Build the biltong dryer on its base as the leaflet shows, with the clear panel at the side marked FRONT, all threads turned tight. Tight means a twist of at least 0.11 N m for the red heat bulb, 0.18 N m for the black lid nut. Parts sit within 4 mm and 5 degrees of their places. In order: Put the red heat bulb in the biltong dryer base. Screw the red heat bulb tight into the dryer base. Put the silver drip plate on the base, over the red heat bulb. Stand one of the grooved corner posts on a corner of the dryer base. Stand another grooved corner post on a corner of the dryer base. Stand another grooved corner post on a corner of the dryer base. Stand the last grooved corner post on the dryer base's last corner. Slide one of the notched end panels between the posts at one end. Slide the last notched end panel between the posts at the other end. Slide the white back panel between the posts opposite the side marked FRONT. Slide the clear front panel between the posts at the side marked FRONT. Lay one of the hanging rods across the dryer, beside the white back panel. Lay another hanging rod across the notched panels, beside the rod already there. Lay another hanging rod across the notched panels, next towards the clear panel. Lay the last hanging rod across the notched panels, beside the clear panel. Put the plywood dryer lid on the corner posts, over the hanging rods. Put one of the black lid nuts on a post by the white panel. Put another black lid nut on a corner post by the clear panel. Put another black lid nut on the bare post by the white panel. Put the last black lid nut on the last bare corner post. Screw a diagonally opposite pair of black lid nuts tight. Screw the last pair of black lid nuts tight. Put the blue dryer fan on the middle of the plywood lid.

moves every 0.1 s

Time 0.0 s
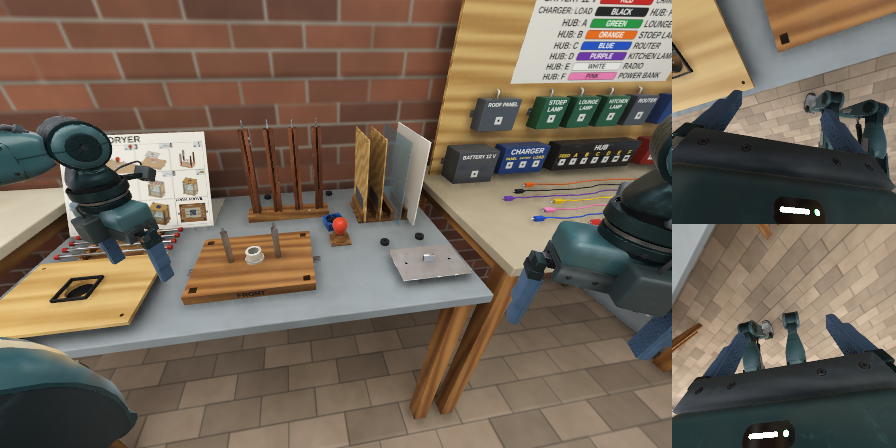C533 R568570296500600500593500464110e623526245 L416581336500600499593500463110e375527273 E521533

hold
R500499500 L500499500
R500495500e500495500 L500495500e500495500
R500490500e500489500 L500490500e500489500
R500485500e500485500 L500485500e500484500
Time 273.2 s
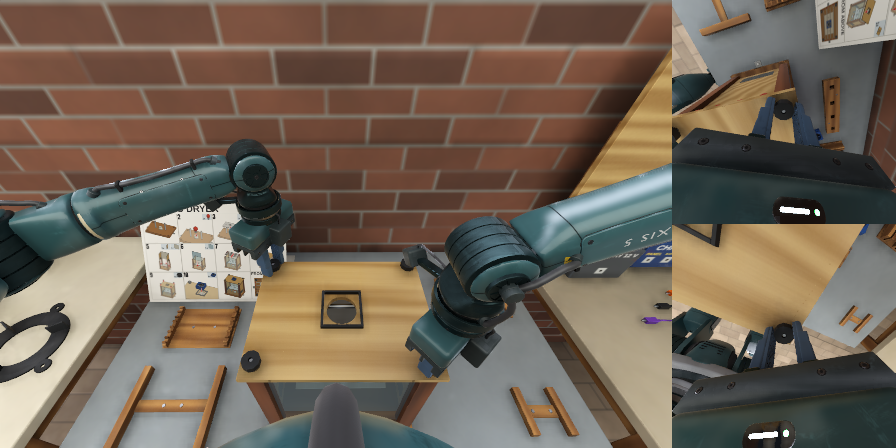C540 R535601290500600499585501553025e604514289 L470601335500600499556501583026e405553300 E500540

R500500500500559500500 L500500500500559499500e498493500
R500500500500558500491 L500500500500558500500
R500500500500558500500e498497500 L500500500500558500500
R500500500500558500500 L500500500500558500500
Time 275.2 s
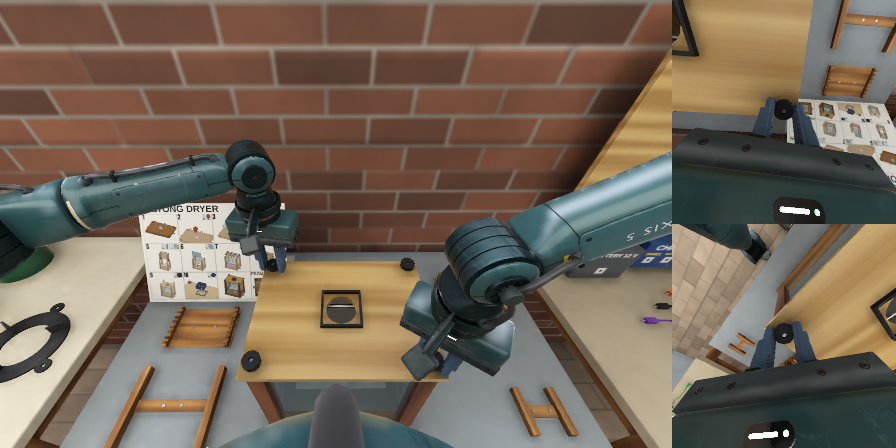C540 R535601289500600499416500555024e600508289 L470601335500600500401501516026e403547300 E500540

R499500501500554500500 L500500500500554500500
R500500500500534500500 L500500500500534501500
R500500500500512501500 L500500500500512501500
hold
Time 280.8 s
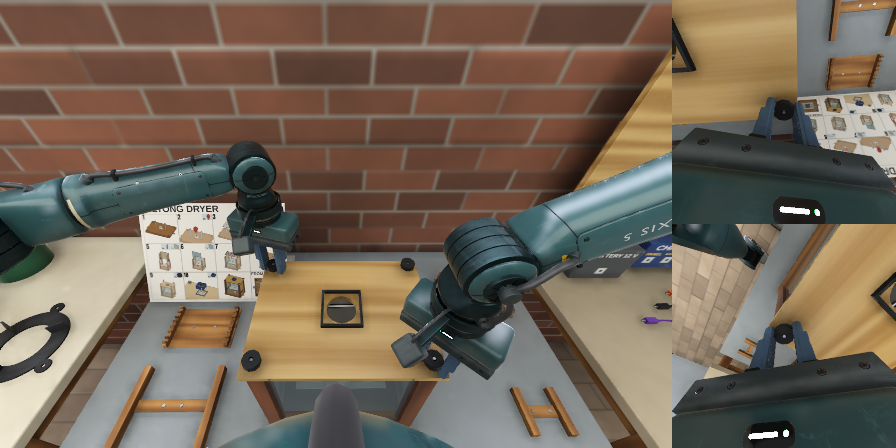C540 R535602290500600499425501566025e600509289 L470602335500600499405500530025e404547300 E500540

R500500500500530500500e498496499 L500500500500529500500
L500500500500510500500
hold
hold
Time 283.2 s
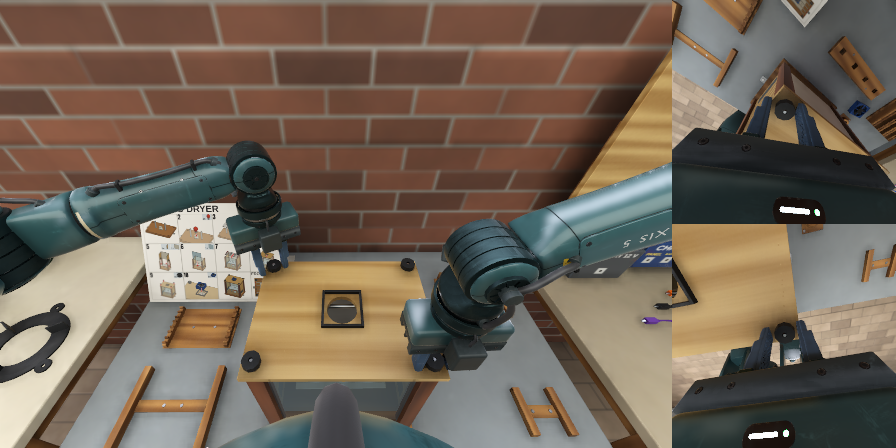C540 R535602289500600499600500505035e603514289 L470602335500600499589500545034e404552300 E500540

R500500500500441500500 L500500500500440500500e501503500
R500500500500440500500 L500500500500440500500
R500500500500441500500e500500500 L500500500500441500500
R500500500500449500482 L500500500500449500483
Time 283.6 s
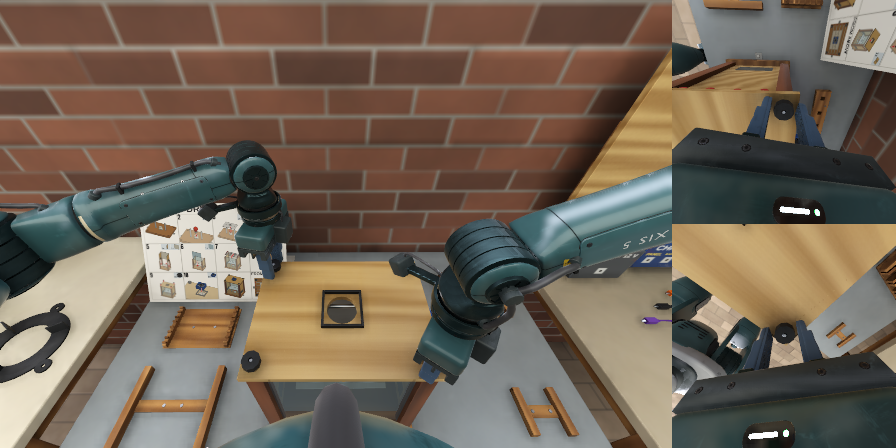C540 R535602289500600499550501586035e604515289 L470602335500600499510501599034e405554299 E500540

R500500500500490500500 L500500500500490500500
R500500500500534500500e499498500 L500500500500534500500e498495500
R500500500500554500500 L500500500500554500500
R500500500500558500500 L500500500500558500500
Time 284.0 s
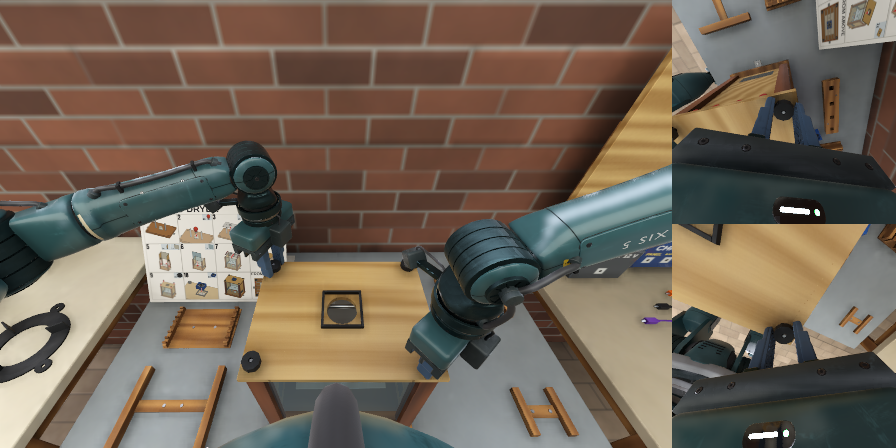C540 R535602289500600499584501554026e604515289 L470602335500600499554501584026e405553300 E500540

R500500500500559500500e498497500 L500500500500559500500
R500500500500558500500 L500500500500559500500
R500500500500558500500 L500500499500559500500e498494500
R500500500500558500500e498497500 L500500499500558500500
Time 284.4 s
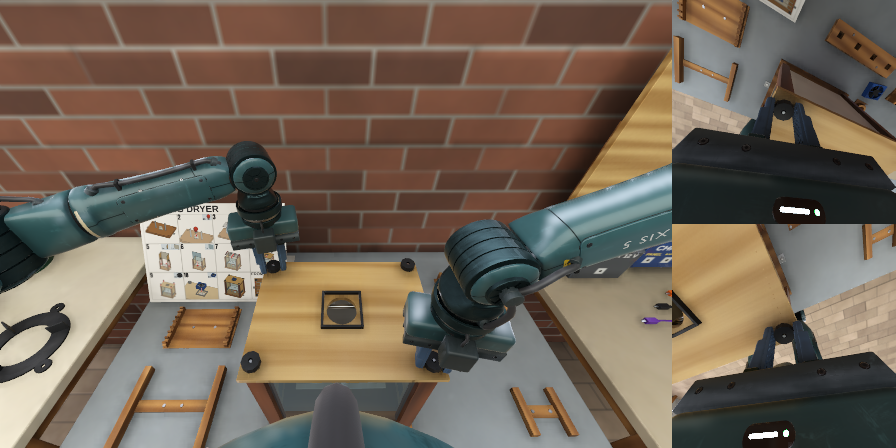C540 R535602290500600499595500470026e603514289 L470602335500600500599500511026e404552300 E500540

R500500500499559500500 L500500500499558500500
R500500500499559500500e499496499 L500500500499558500500
R500500500500559500500 L500500500500558500500
R500500499500558500500 L499500499500559500500
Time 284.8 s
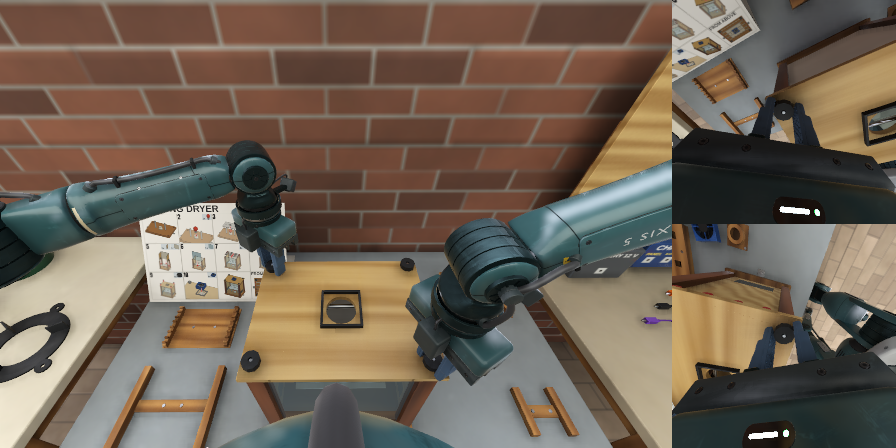C540 R535602290500600499537499407026e602512289 L470602335500600500572500431026e404550300 E500540

R500500499500557500500e499498500 L499500500500558500500e499495500
R500500500500558500500 L500500500500558500500
R500500500500559500500e498497500 L500500500500558500500
R499500500500558500500 L500500500500558501500
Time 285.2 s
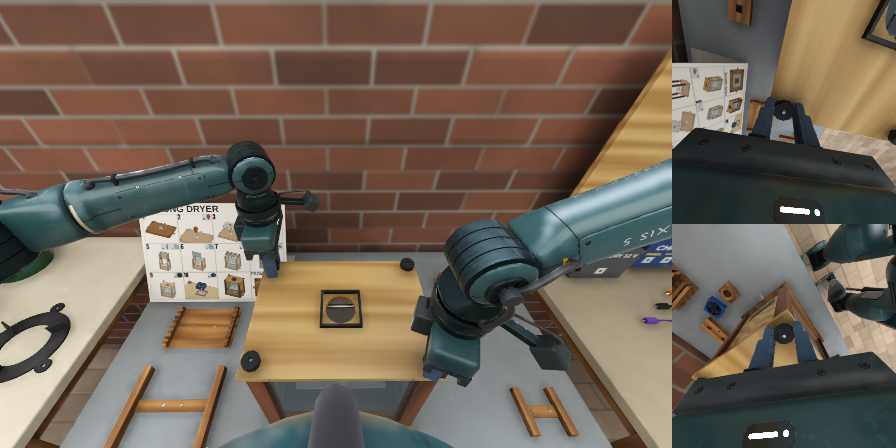C540 R535602290500600499453500412026e602512289 L470602335501600500493500400026e404549300 E500540

R499500500500558500500e499497500 L500500500500558501500
R500500500500558501500 L500500500500559500500
R500500500500557501500e500497499 L499500500500558500500e500496501
R499500500500558501500 L499500500500558500500
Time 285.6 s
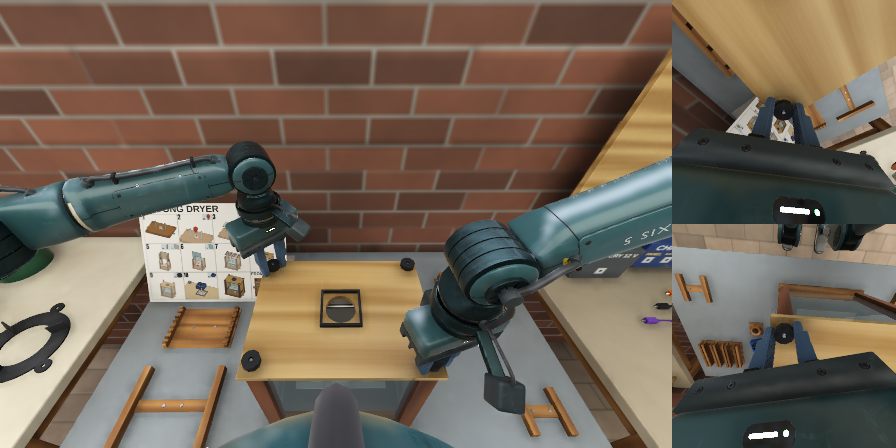C540 R535602289500600499402500480026e601511289 L470602335500600500418500442026e403548300 E500540

R499500500500558500500e498495500 L500500500500557500500
R500500500500558501500 L500500500500558501500
R500500501500558501500 L500500500500558501500
R500500501500554501500e498496499 L500500500500554501500e500496501
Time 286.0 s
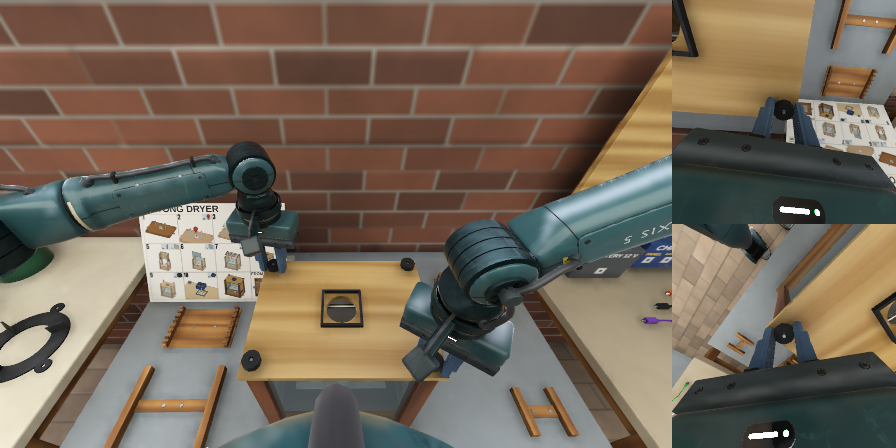C540 R535602289500600499421501562026e601510289 L470602335500600500403500525026e403548300 E500540

R499500500500534500500 L499500500500533500500
R499500500 L499500500500512500500
hold
R500500500500500501500
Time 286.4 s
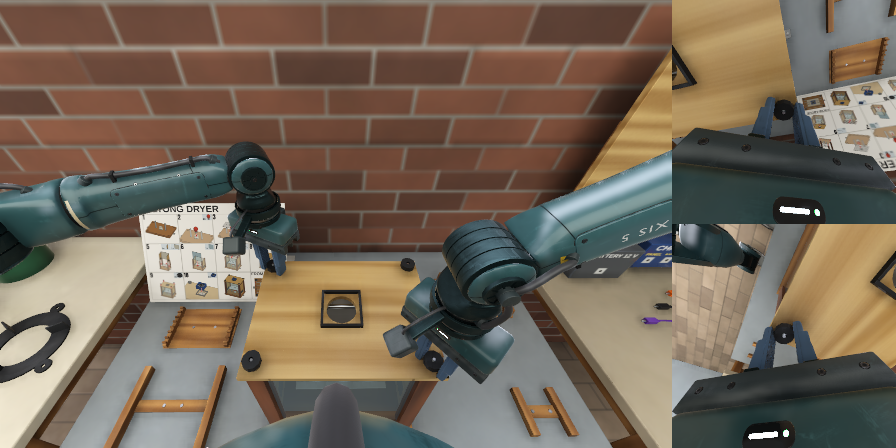C540 R535602289500600499435501576026e600508289 L470602335501600500410501543026e403547300 E500540

hold
R500500500500496500510 L500500500500496501510
R500500500500476500508 L500500500500476501508
R500500500500454501500 L500500500500454500500
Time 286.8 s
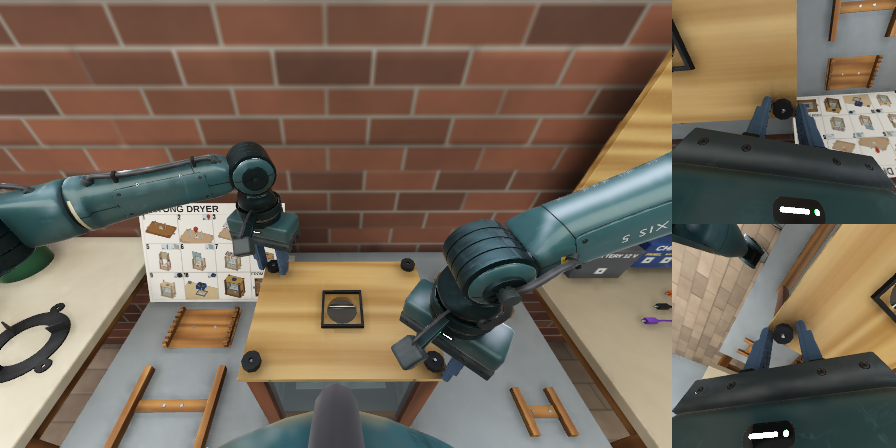C540 R535602289500600499419501558034e600509289 L470602335500600500402500520034e404547300 E500540

R500500500500444501500e503503499 L500500500500444500500e500501500
R500500500500441500500 L500500500499441500500
R500500500500441500500 L500500500500441500500
R500500501500441500500e502502500 L500501500500441500500e500501500
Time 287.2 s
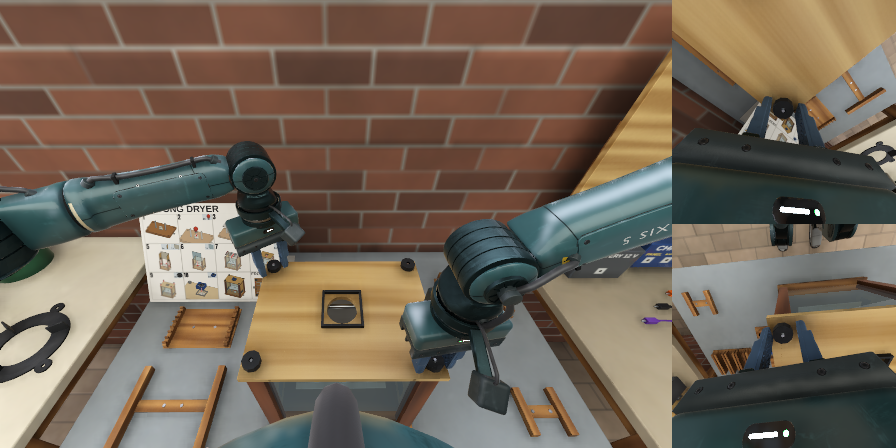C540 R535602289500600499401500485034e602511289 L470602335500600500416500446034e404548300 E500540

R500500500500442500500 L500500500500442500500
R500500500500441500500e501501500 L500500500500441500500
R500500500500441500500 L500500500500441500500
R500500500500442500500 L500500500500442500500
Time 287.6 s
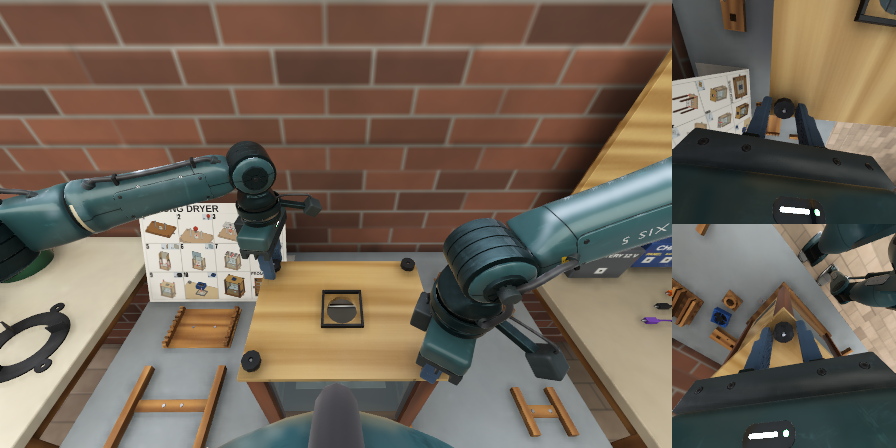C540 R535602290500600499459499409034e602511289 L470602335500600500499500400034e404549300 E500540

R500500500500442500500e502502500 L500500500500442500500e501501499
R500500500500442501500 L500500500500442500500
R500500500500442500500e501501500 L500500500500442500500
R500500500500441500500 L500500500500441500500
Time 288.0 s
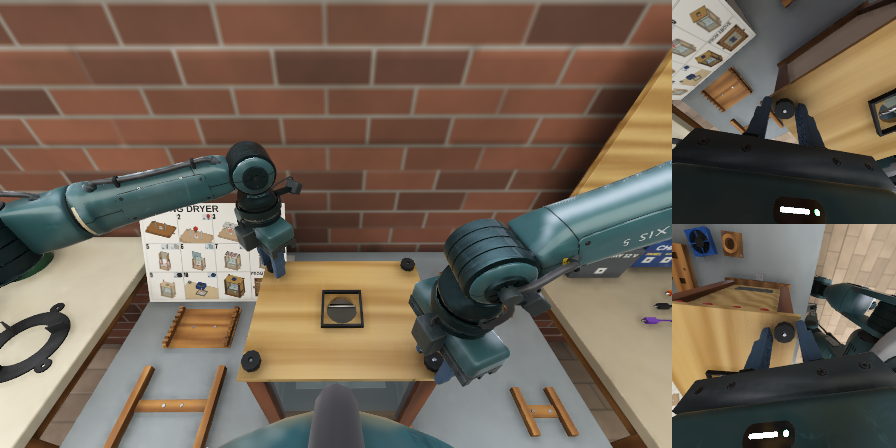C540 R535602290500600499544499410034e602513289 L470602335500600500577500436034e404550300 E500540

R500500500500442500500e501501500 L500500500500442500500
R500500500500442500500 L500500500500442500500
R500500500500442500500e500501500 L500500500500442500500e500501500
R500500500500442500500 L500500500500442500500
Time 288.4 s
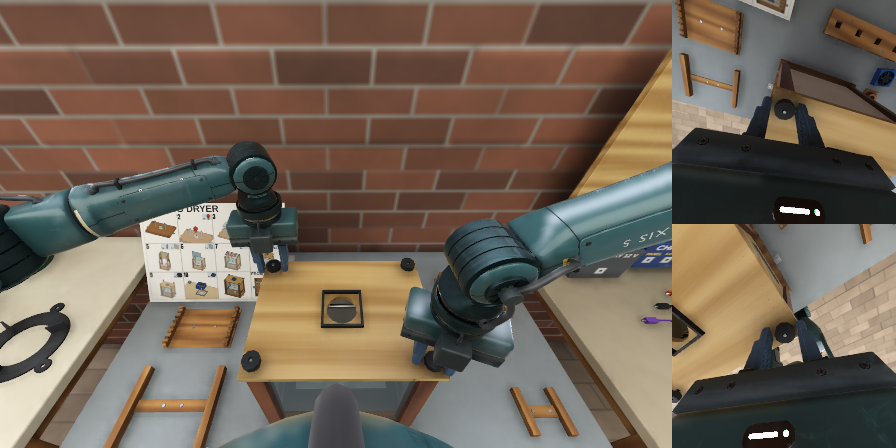C540 R535602290500600499597500477034e603513289 L470602335500600499598500518034e404551300 E500540

R500500500500442500500e501501500 L500500500500442500500
R500500500500442500500 L500500500500442500500
R500500500500442500500e499502501 L500500500500442500500
R500500500500441500500 L500500500500441500500
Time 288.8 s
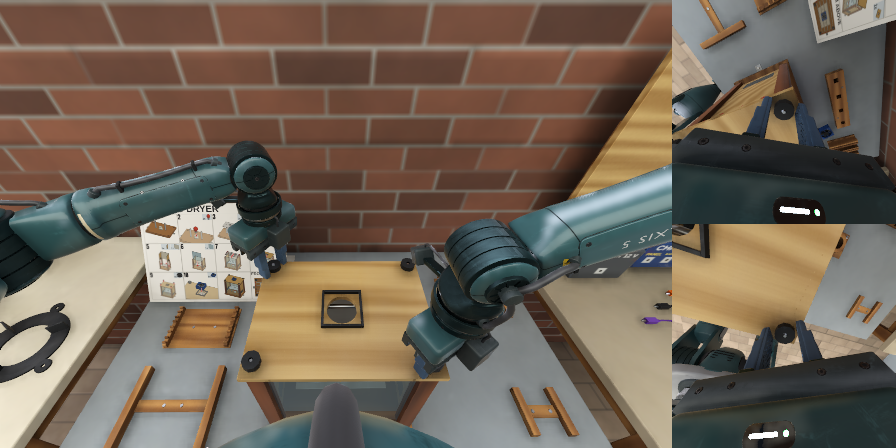C540 R535602290500600499580501560034e603515289 L470602335500600499548501588034e405553300 E500540

R500500500500441500500e500501500 L500500500500441500500e499503499
R500500500500450500483 L500501500500450500483
R500500500500490500500 L500500500501490500500
R500500500500534500500e499498500 L500500500500534500500
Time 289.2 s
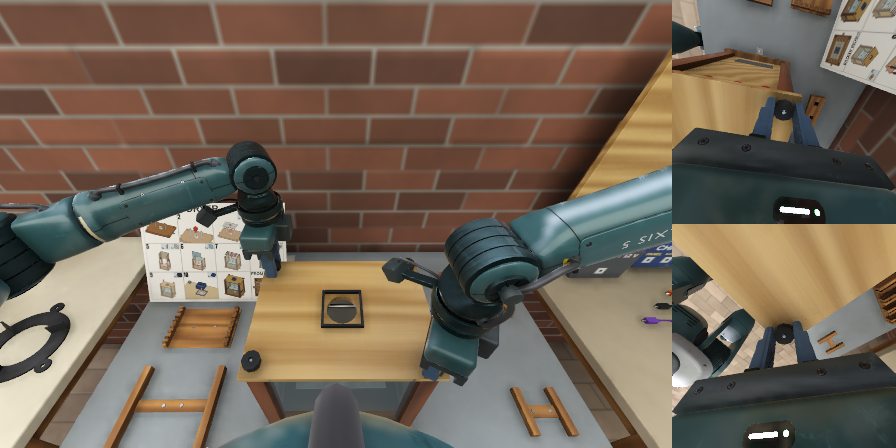C540 R535602290500600499551501586025e604515289 L470602335500600499512501599025e405554299 E500540

R500500500500555500500 L500500500500555500500
R500500500500559500500 L500500500500559500500
R500500500500559500491e498497500 L500500500500559500492e498494500
R500500500500558500500 L500500500500558500500
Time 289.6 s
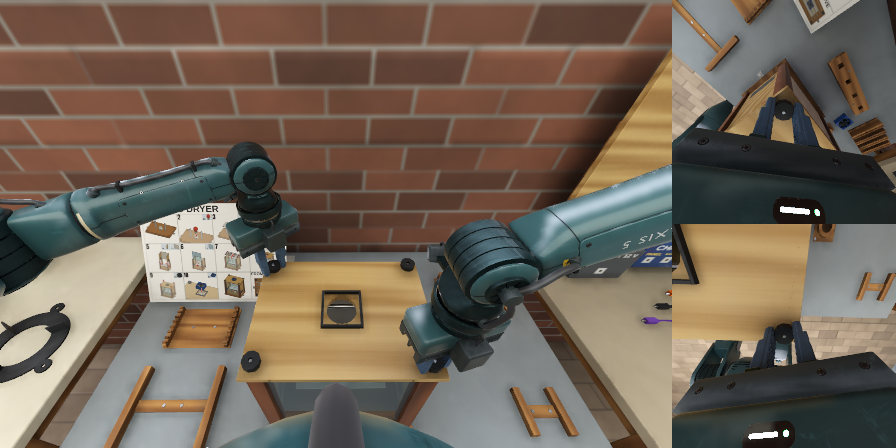C540 R535602290500600499599501515024e603514289 L470602335500600500584500554025e404553300 E500540

R500500500500558500500 L500500500500558500500
R500500500500558500500e498498500 L500500500500558500500
R500500500499558500500 L500500499500558500500
R500500500499558500500e498497500 L499500499500558500500e499494501
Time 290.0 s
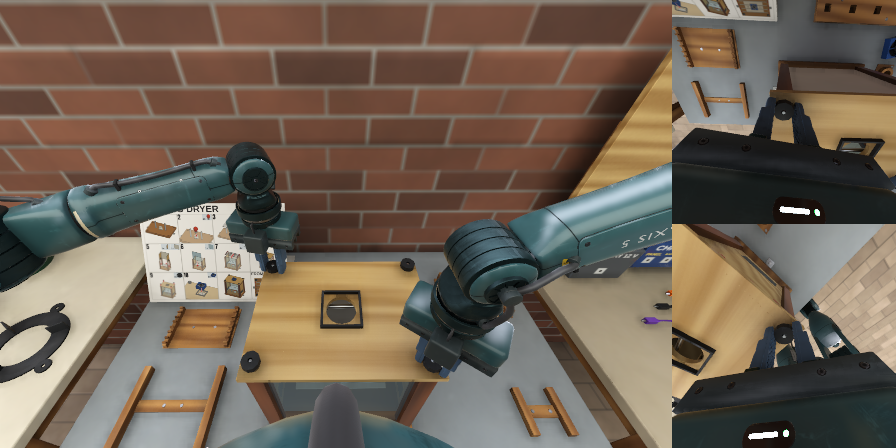C540 R535602290500600499575499434024e603514289 L470602335500600500595500470024e404552299 E500540

R500500499500558500500 L500500500500558500500
R499500499500558500500 L500500500500558501500
R499500500500558500500e499497500 L500500500500558501500
R500500500500558501500 L499500500500558501500
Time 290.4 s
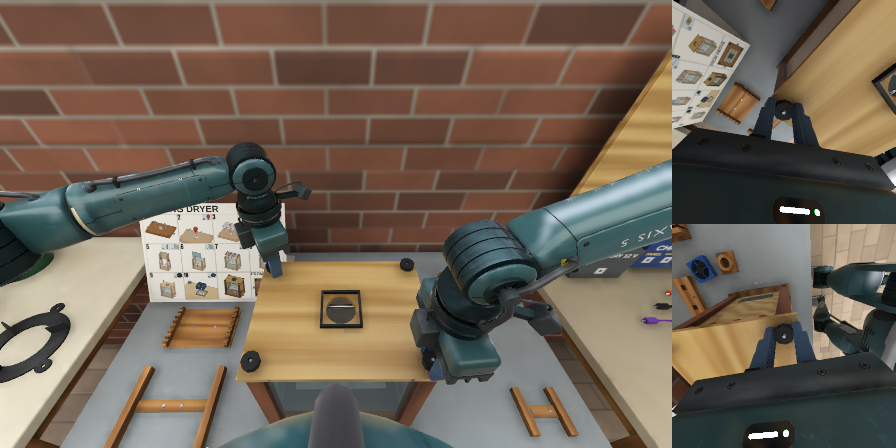C540 R535602290500600499497499400024e602513290 L470602335501600500538500407024e404550300 E500540

R500500500500558501500e499496498 L499500500500558500500
R500500500500558500500 L499500500500558501500
R499500500500558500500 L500500500500558501500e500493501
R499500500500558501500 L500500500500558501500
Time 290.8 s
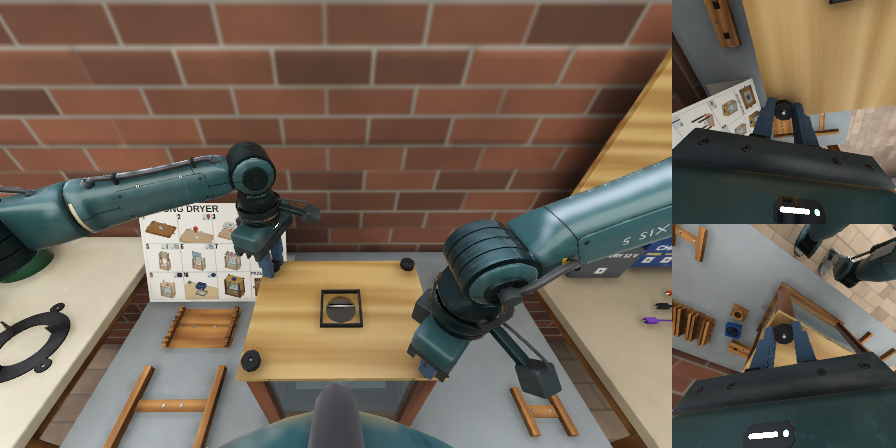C540 R535602289500600499429500430024e601511289 L470602335500600500463500407025e404548300 E500540

R500500500500558501500e499497499 L500500500500558500500
R500500501500559500500 L499500500500559500500
R499500501500558500500 L499500501500558500500
R499500500500558501500e499497499 L499500501500558500500
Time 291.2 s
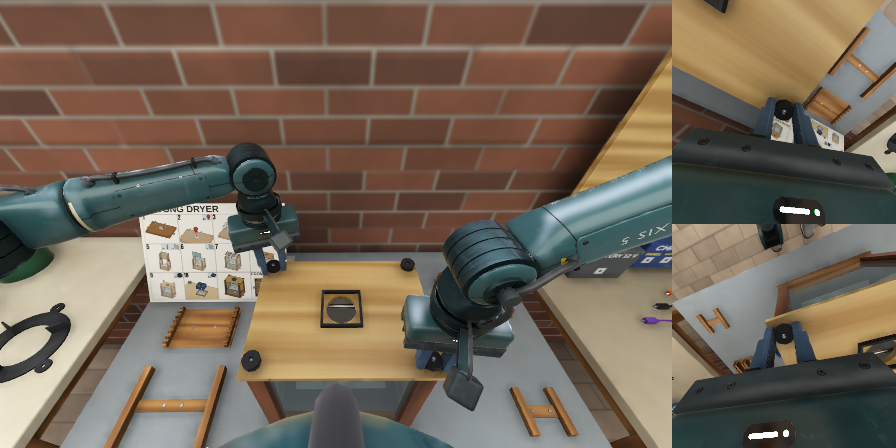C540 R535602290500600499402500521024e601511290 L470602335500600499402500479024e404548300 E500540

R500501500500558501500 L499500501500559500500
R499501501500555500500 L499500501500555500500
R500501501500535500500 L499500501500534500500
L499500501500513500500
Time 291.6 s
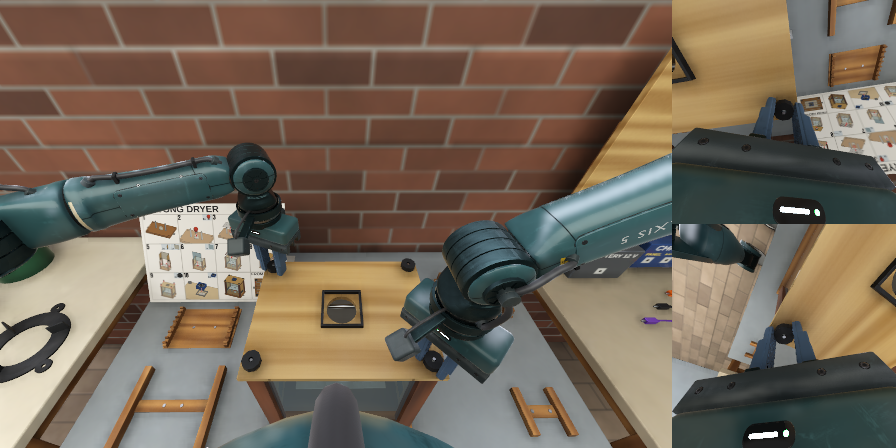C540 R535602290500600499433501574024e600510290 L470602335500600499408501540025e404548300 E500540

hold
hold
R500501501500509501500e500498498
R500501501500518501500
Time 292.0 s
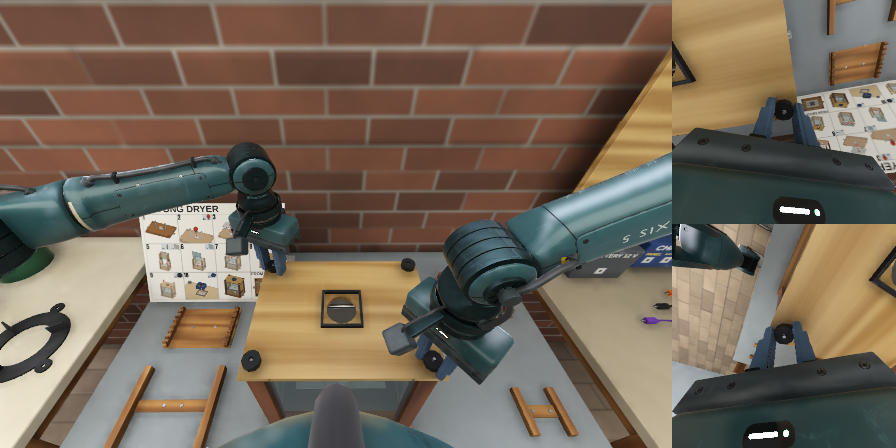C540 R535602290500600499437501578024e600509289 L470602335500600499409501541025e404547300 E500540

R500501501500521500500
R500501501500520500500
R500501501500512500500
R500501500500505500500
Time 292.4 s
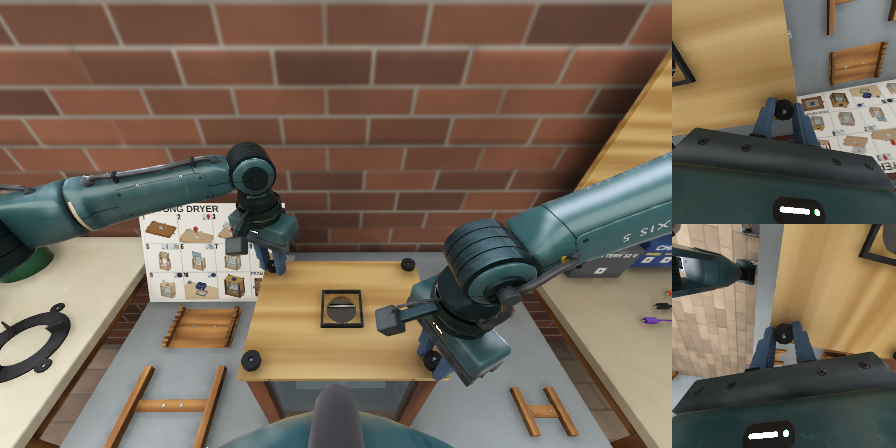C540 R535602290500600499459501591024e600509289 L470602335501600499409501541025e404547300 E500540

hold
hold
R500501500500500500514 L499500501500500500514
hold
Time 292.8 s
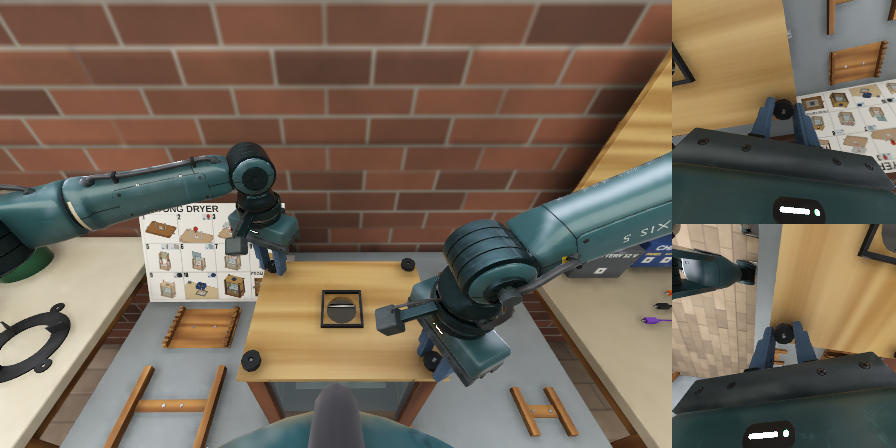C540 R535602289500600499460501592030e600509289 L470602335500600499409501541031e404547300 E500540

hold
hold
hold
hold
R500486501 L500487500e500489501
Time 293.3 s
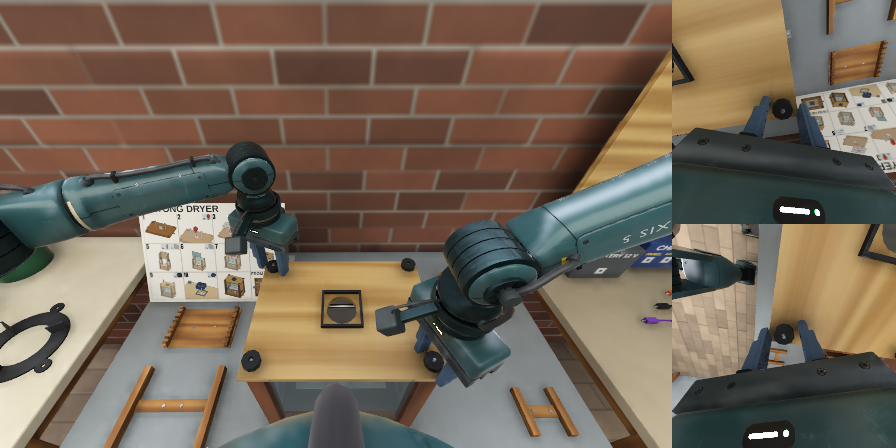C540 R535602289500600499460501592038e600509289 L470602335500600499409501541039e404547300 E500540

R500473501 L500474500e500485501
R500469501500496500500 L499469498500496500500e500485501
R500473502500491500500 L499472497500491500500
R500482506500481500500 L500481494500481500500
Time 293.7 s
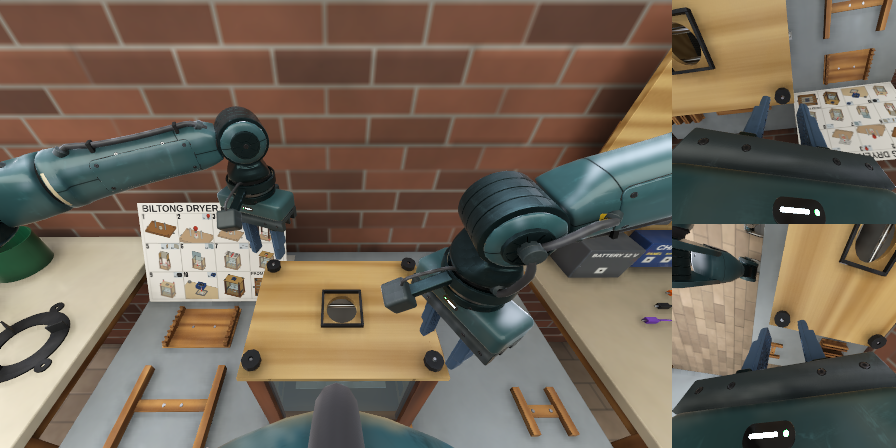C540 R535590290500600499454500589038e603504283 L470590335500600500406501535039e403541300 E500540

R500492510500470500500e502501500 L501491490500470500500
R500498512500460499500 L500498487500461500500
R500500514500455499500 L500500486500455500500
R500501515500453499500 L500501485499452500500
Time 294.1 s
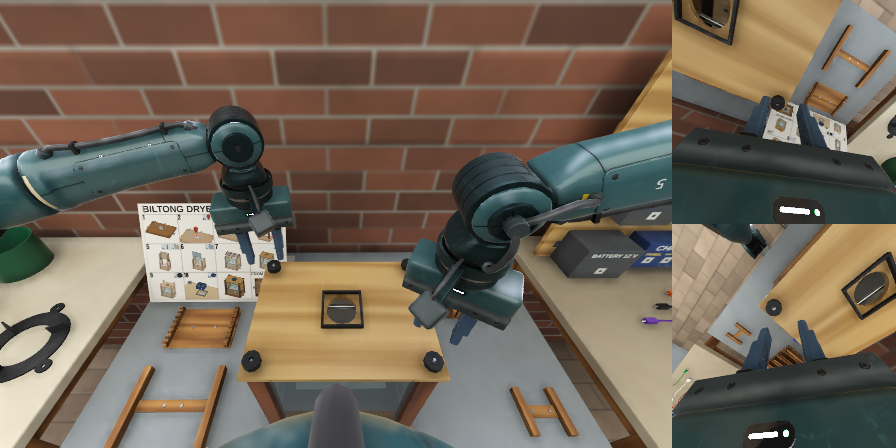C540 R535588296501600499410501543038e604507284 L470588328500600500404500472039e401540299 E500540

R500501515500452500500e501509504 L501501484500452499500
R500501514500452500500e501507503 L500501484500452499500
R500500514501452500500e500509504 L500500484500452500500e495497497
R500500515501451500500e501509504 L501500484499452500500e496496498
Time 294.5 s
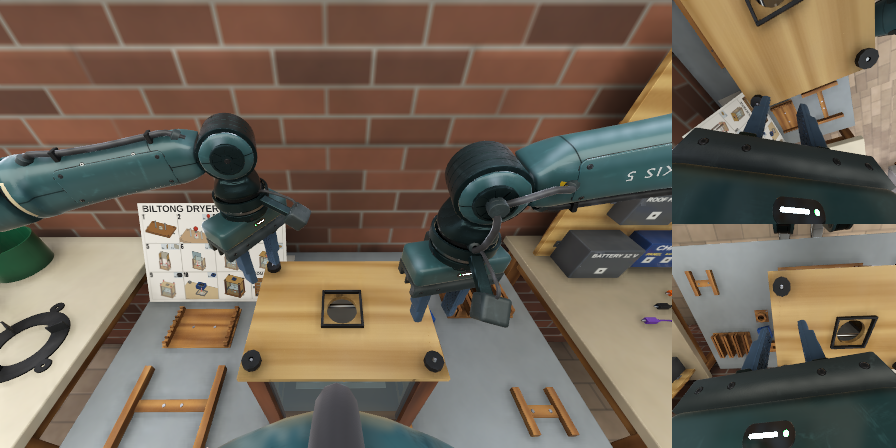C540 R535588302501600500402501481038e605510286 L470588322501600501440501420039e399540297 E500540

R500500515500452500500e500508504 L501501484499452500500e496498497
R500501514500452500500e500508504 L500501484500452500500e496499497
R500501514500452500500e500508504 L500500485500452500500e496499497
R500500515501452500500e500508504 L500500485500452499500e497499498
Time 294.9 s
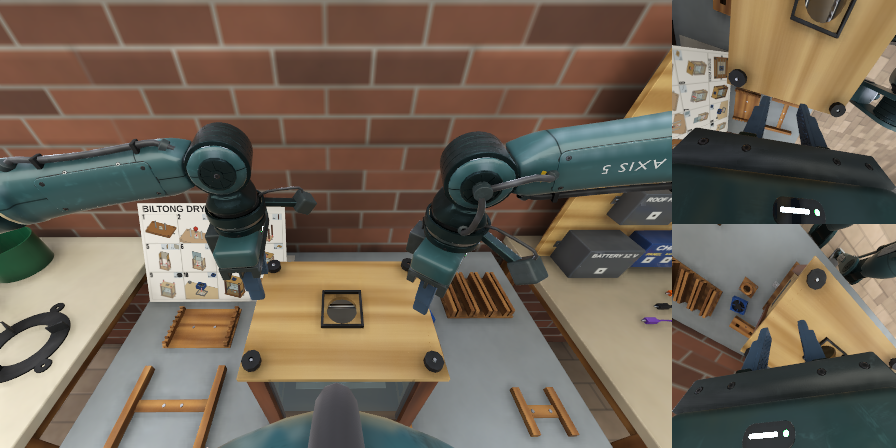C540 R535589308500600500440500420038e605514288 L470588315500600501508501400039e397539296 E500540

R500500515501452500500e499507504 L500501484500453500500e497499498
R500500514500452500500e499507504 L500501484499452500500e498498498
R500501514500452499500e497507505 L500500484499451499500
R500501515500452500500e498506504 L500500484500452499500
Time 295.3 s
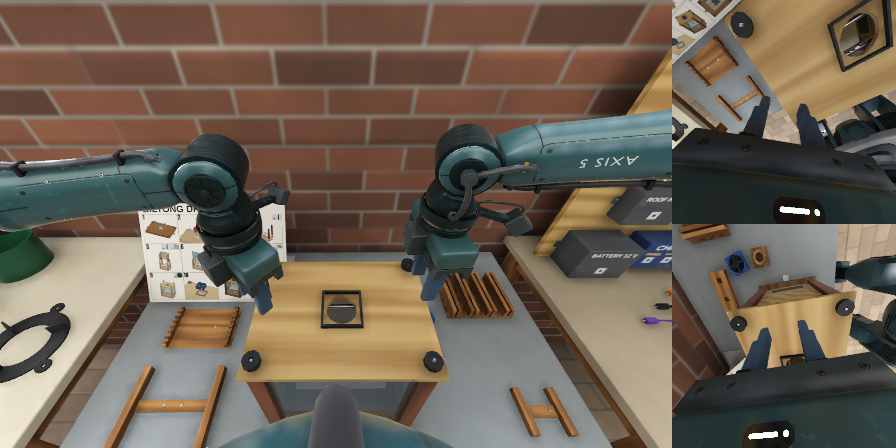C540 R535589315500600500516500401038e604517290 L470588307500600501578500437039e396539295 E500540

R499500515500452500500 L500500484500452500500
R500500514500451500500 L501500484499452500500
R500501514501451500500 L501501484499452500500
R500501514501452500500 L500501484500452499500
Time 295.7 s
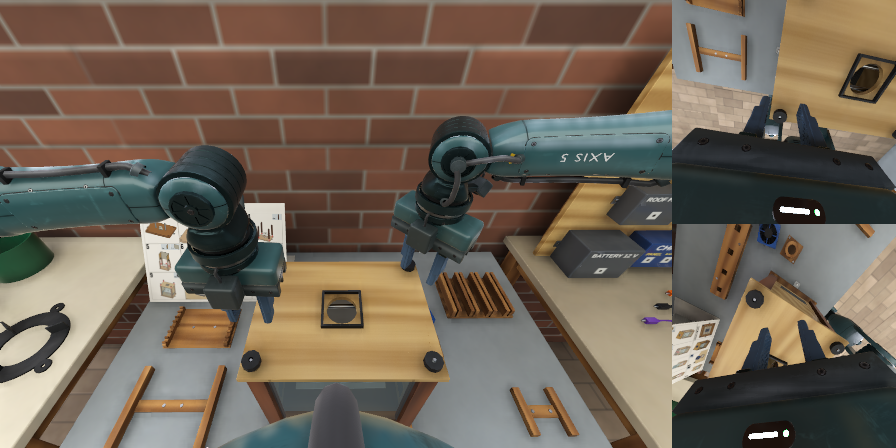C540 R535589322499600500578501437038e604521292 L470589300499600500600501504039e396538295 E500540

R500500514500452499500e495504505 L500500484500452499500
R500500515500452499500e494502505 L500500484500451499500e499495499
R500501515500452500500e495504505 L501501485499452500500e500494500
R500501514500452500500 L501501486499457500500
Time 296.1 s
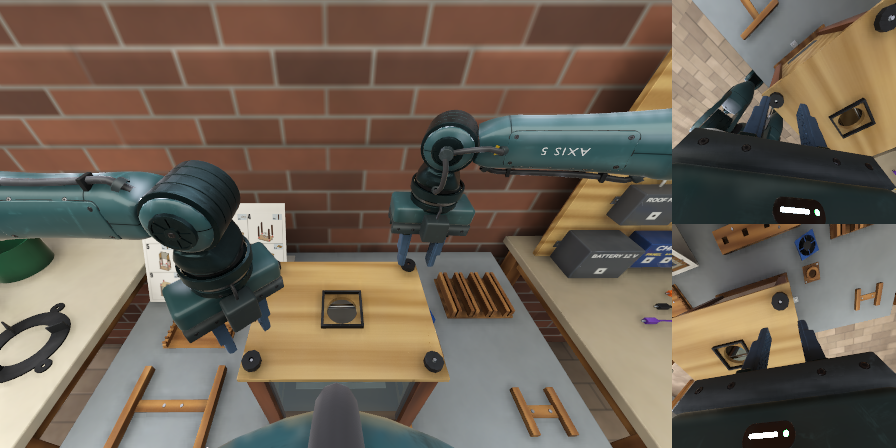C540 R535590328499600499600501505038e602523294 L470589294500600500572501569039e395537294 E500540

R500500514500453500500 L500500488500462500500
R500500513500456500500 L500500490500471499500
R500500511501461500500 L500500494500481499500
R500500509501471500500 L500500497500491500500
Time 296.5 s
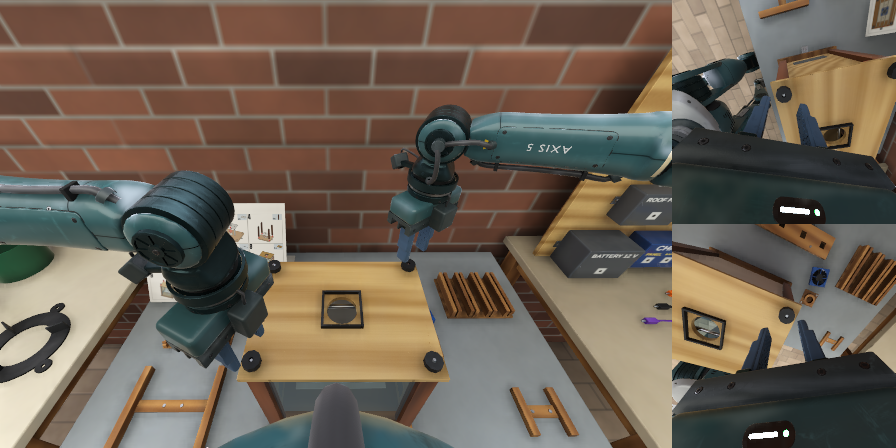C540 R535590333499600499578501562038e600526296 L470589290500600500541500591039e395536294 E500540

R500500506500481499500e496498502
R500500503500490499500 L500500500499500500500
L500500500
L500500500500500500500
hold
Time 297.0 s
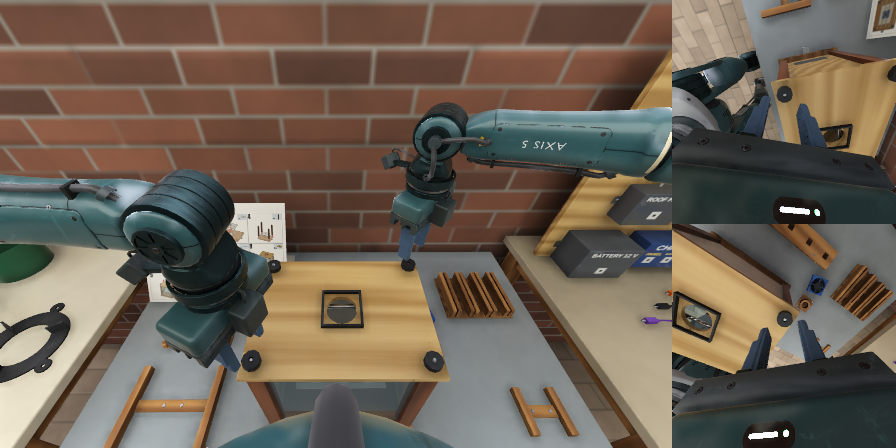C540 R535590335500600499570500572038e599525297 L470589290500600499541501591039e395536294 E500540

hold
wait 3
R500509500 L500509500
R501517500500500501497 L500518501500500500497
R501522501 L500522501
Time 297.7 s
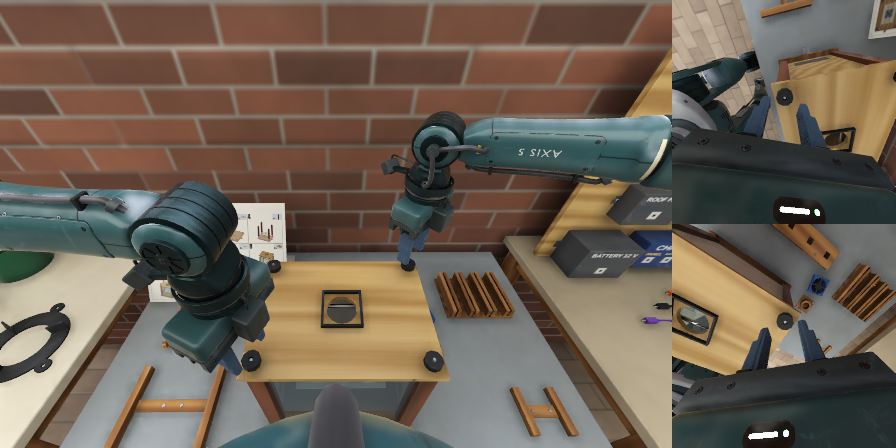C540 R535593335500600499570501571038e599527297 L470592290500600499541501591035e395538295 E500540

R501522501 L500522501
R500518500 L500518500
R500513500 L499513500
R500507500 L499507500
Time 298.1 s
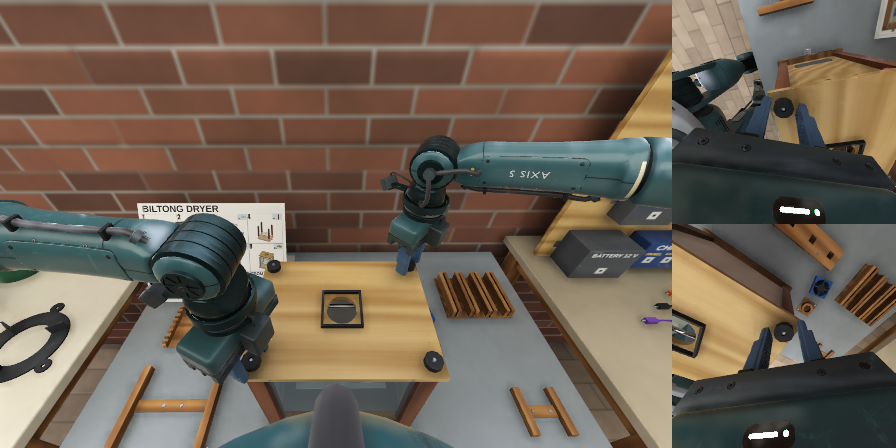C540 R535601335499600499570501571035e599531297 L470600290500600499541501591036e395543294 E500540

hold
hold
R500500500500500500481 L500499500500500500481
hold
hold
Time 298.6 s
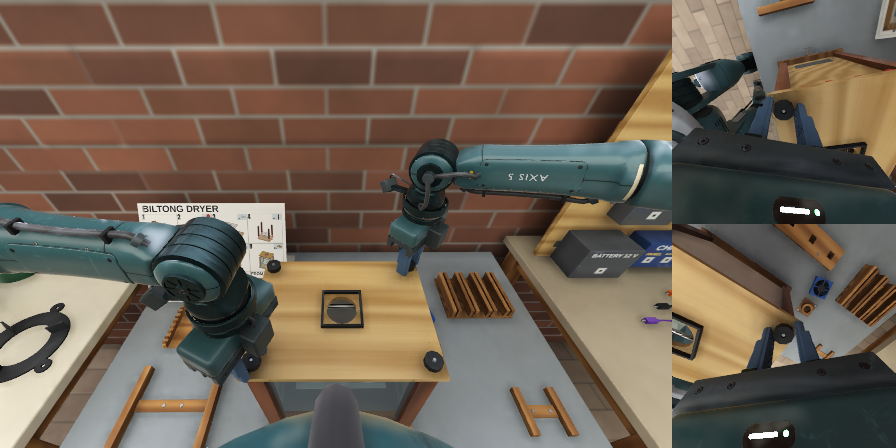C540 R535602335499600499570501571025e599531298 L470601290500600499541501591026e395543294 E500540

hold
hold
hold
R500500500500525500500 L500500500500524500491e502495501
R500500500500549500500e499495500 L500500500500549500500
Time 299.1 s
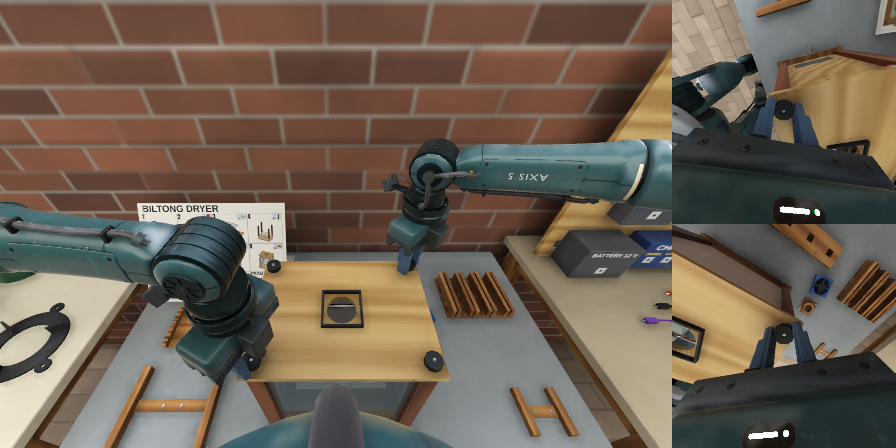C540 R535602335499600499573501568025e599532297 L470601290500600499545501590025e395542294 E500540

R500500500500557500500 L500500500500558500500
R499500500500558500500 L500500500500558500500
R500500500500558500500 L500500500500557500500
R500500500500558500500e499497500 L500500500500557500500
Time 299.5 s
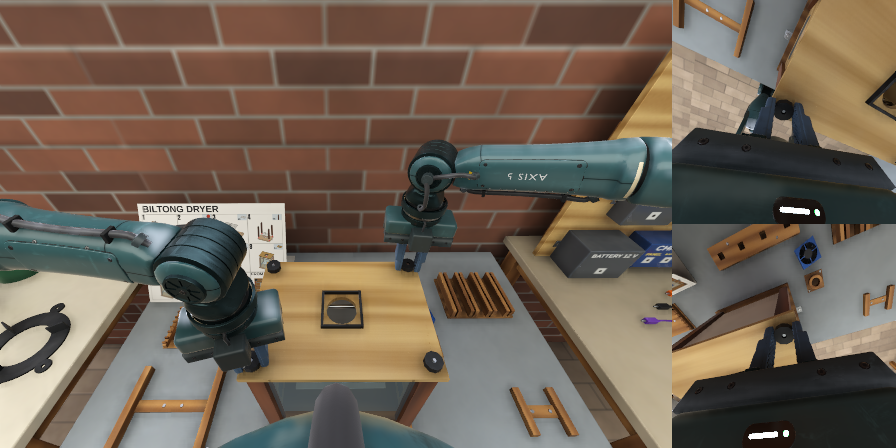C540 R535602335500600500599500489024e599530298 L470601290500600499597500524025e395542294 E500540

R500500500500558500500 L500500500500558500500
R500500500500558500500 L500500500500558500500
R500500500500557501500e498494500 L499500500500557500500
R500500500500557501500 L499500500500558500500e502495500
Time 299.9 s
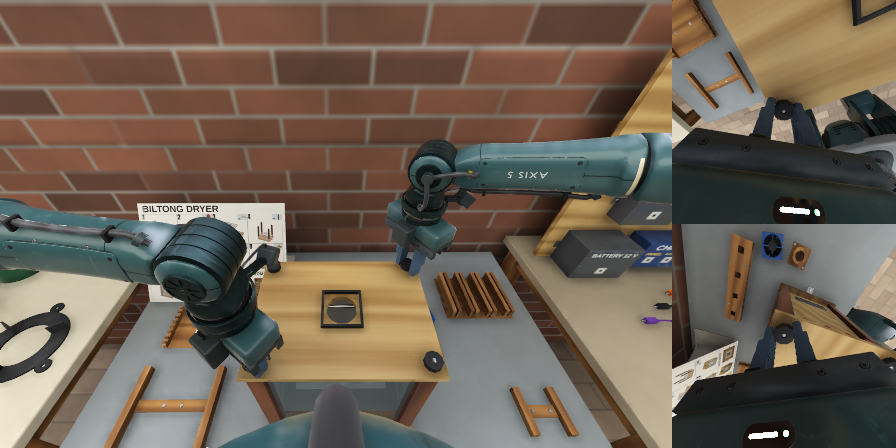C540 R535602335500600500546500411024e598528298 L470601290500600499574499433025e395541294 E500540

R499500500500558500500 L500500500500558501500
R499500500500558500500 L499500500500558501500
R499500500500558501500 L499500500500558500500
R500500500500558501500 L499500500500557500500
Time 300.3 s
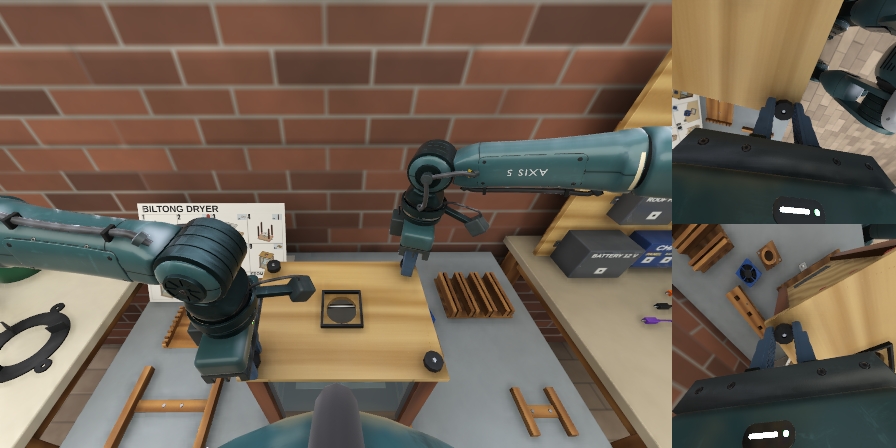C540 R535602335500600500461500408024e597527298 L470601290500600499496499400025e395540295 E500540

R500500500500558500500e499494499 L499500501500558500500e501496501
R499500500500558500500 L499500501500558500500
R499500500500558500500 L499500501500558500500
R500500501500557500500 L499500501500558500500
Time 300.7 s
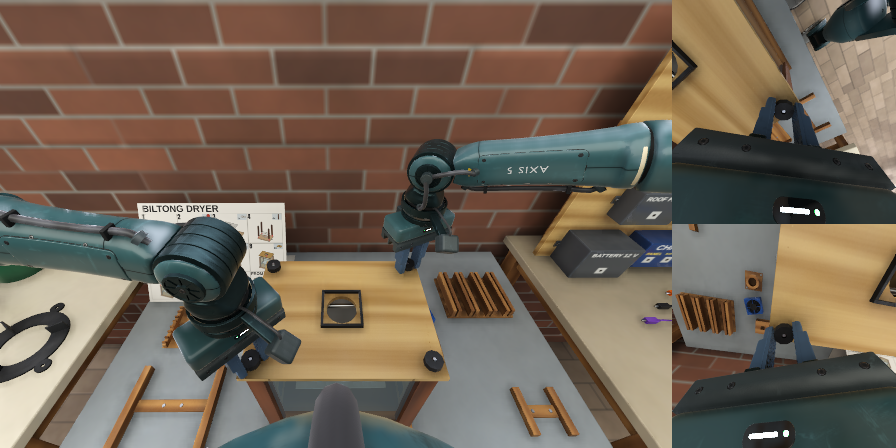C540 R535602335500600500408500461024e597525298 L470601290500600499428500431025e395539295 E500540

R500500501500557501500e498492499 L500500501500558500500e501496502
R500500500500558501500 L500500501500557500500
R500500500500558500500 L500500501500558500500
R500500500500557500500 L500500501501557500500
